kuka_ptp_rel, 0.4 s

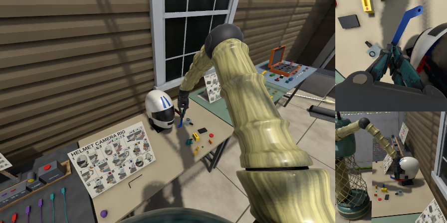R joints 117 11 1 79 -10 -37 15, 869 -335 990, 1 0 -100, 29 96 0, 6. Torso joints 826. Base. Head -15 40. Camera 132 -22 1684, 74 -19 -64, -26 -97 0

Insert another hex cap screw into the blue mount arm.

PTP_REL {A1 -0.32, A2 0.07, A3 0.00, A4 -0.24, A5 0.01, A6 0.08, A7 -0.09}
GRIP(0.0)
